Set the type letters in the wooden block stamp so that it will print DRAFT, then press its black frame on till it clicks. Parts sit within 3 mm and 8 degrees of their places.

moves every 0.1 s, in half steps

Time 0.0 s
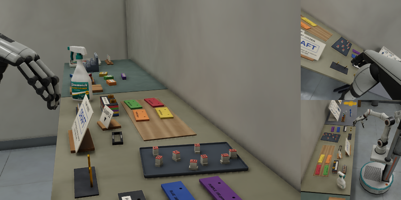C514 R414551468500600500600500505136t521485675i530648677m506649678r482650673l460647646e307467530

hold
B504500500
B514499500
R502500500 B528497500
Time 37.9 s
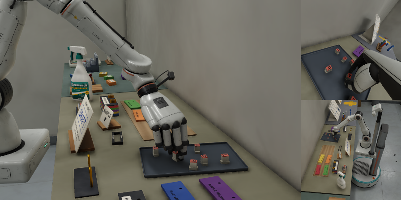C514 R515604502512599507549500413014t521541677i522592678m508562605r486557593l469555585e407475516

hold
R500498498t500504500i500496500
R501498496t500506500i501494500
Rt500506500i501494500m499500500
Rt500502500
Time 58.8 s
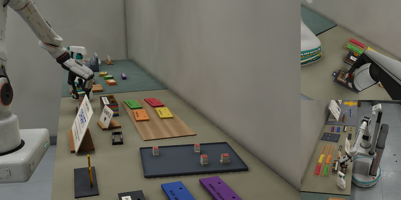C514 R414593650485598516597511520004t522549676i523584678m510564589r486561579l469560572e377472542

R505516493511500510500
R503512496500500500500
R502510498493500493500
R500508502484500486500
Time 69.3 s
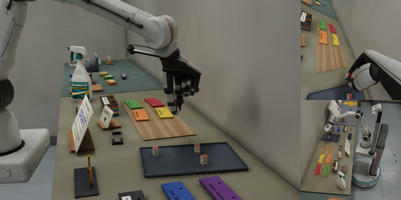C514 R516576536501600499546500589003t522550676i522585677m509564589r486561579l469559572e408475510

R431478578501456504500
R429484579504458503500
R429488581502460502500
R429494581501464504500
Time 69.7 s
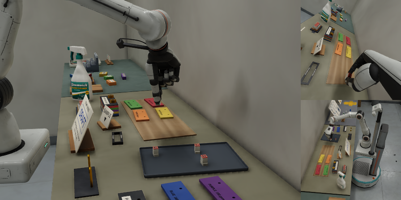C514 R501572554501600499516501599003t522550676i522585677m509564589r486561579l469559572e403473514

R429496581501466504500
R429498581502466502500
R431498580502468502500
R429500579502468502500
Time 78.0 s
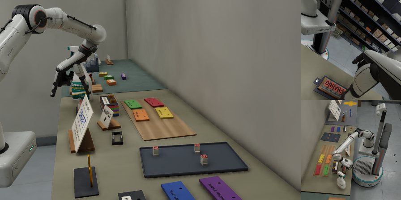C514 R402588649500600499402500479100t521484675i521648676m509562605r486557594l470556585e388501568

B464478500
B476486500
B490494500
hold
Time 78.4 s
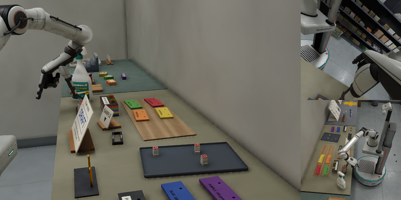C514 R388588640500600500402500479099t521484675i521648676m509562605r486557594l470556585e377502560

hold
hold
hold
hold
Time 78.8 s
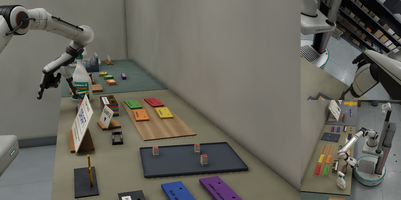C514 R389588640500600500402500479099t521484675i521648676m509562605r486557594l470556585e378502561

hold
hold
R504494497500508500500t500505502i500495502
R513488494500516498500t500511502i500489502
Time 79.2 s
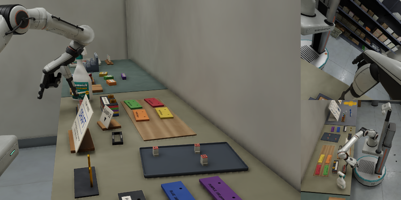C514 R390587640500600499401500483095t521487676i521645677m509562605r486557594l470556585e378501560

R528478488501528496500t500511501i500490501
R541470483501542496500t500511500i500490500
R553468481501552496500t500509500i500489500
R561470480501554496500t500511500i500488500
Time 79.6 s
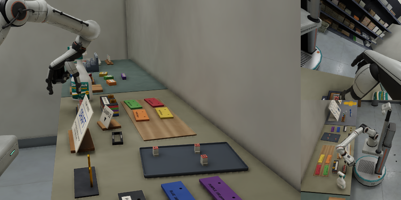C514 R400582637503600498401503517072t522502677i522629678m509562605r486557594l470556585e380494552

R570474477503556496500t500511500i500488500
R574480475503556496500t500510500i500489500
R580486472501556496500t500509500i500488496
R589492471501558496500t500509499i500488489
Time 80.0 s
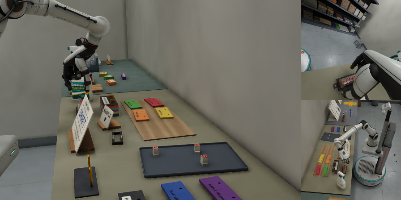C514 R414578632504600496415505552053t522514677i522614677m509562605r486557594l470556585e382488542

R595494470502558498500t500509495i500491487
R597496468502556498500t500509490i500496491
R597498466501556496500t501509483i501497492
R594498464501556496500t500505489
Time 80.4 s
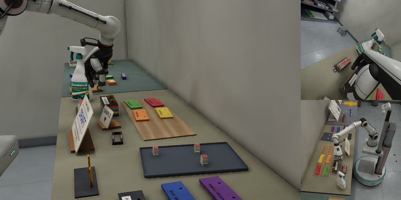C514 R438578625502600495449506586032t523529662i522603661m509562605r486557594l470556585e386485534

R584498457501556496500t500503494i500500499
R577498450501558496500t499502500i500497499m500500499r500500499l500500499
R565498438501558496500t500501497i500500499m499500500r499500500l500499500
R552498428501556496500t500501500i500498499r500500499l500500499
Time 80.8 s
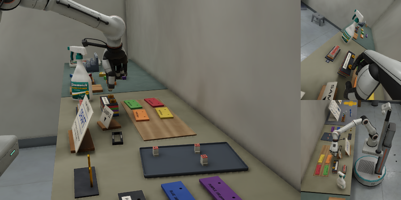C514 R453578616500600494486506599029t522531660i523602659m509562605r486557594l470555584e385481526

R539496418501556496500t501499498i500501500m500500501r500500501l501500500
R528498409500556498500r500501500
R519498402498556498500l500500501
R516498397498556498500
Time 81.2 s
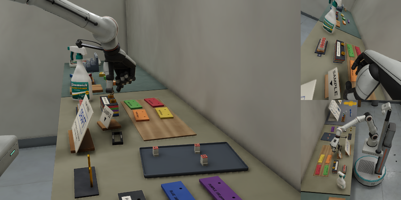C514 R461578594497600496534505594031t523530658i523602659m509562606r486557594l470555585e376474515

R514498395498556498500
R512500395496556497500
R511504401496556497500r500499500
R512512407496556497500
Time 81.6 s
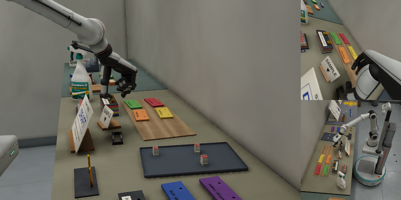C514 R464579572496600498571505570031t523530658i523602659m509562606r486557594l469555585e364469506

R510526421496552499500
R509536433496546499500
R507542444496540499500
R503540460496534499500
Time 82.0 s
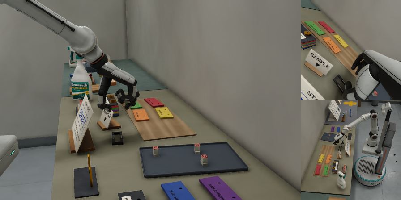C514 R466587559494600500591506542031t523530658i523602659m509562606r486557594l469555585e361468503

R502540468494528499500
R502540470496526497500
R504542472496526497500
R502548472496528499500
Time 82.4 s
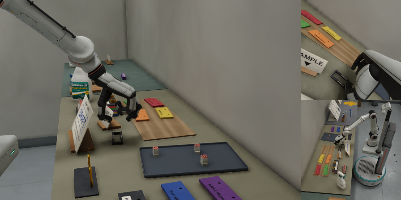C514 R467595554494600500597506525031t523530658i523602659m509562606r486557594l469555585e363469505

R501548474498524500500
R500540482498514498500
R499526492498506498500
R498510498
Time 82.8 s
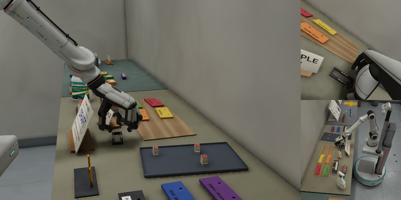C514 R467604550495600500599505512031t523530658i523602659m509562606r486557594l469555585e368470507

hold
hold
R496504503498498498500
R493512509499498496500
